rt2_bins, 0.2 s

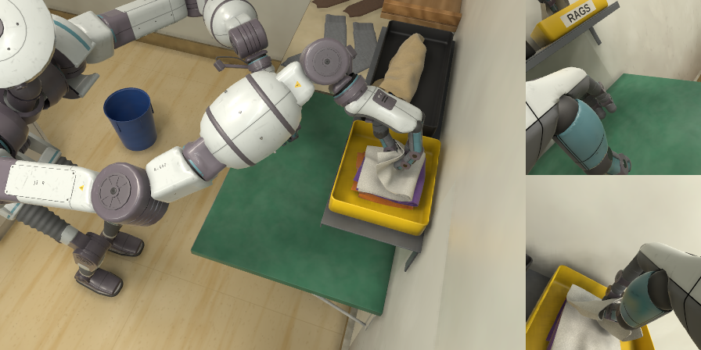R 1044 44 1212, 32 -14 -94, 92 -17 34, 0, tips 23 49 153, 32 65 155, 7 60 154. L 729 211 988, 13 -19 -97, -82 53 -21, 75, tips 21 -10 153, 30 -106 154, 5 -106 154. Base. Camera 962 -535 1918, -19 53 -83, 95 32 -1

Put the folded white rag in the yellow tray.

0 123 128 124 129 132 128 255 128 128 128 128 128 128 128 128 128 128 128 128 128 128 128 93 128 128 128 128 128 128 128 128 128 128 128 128
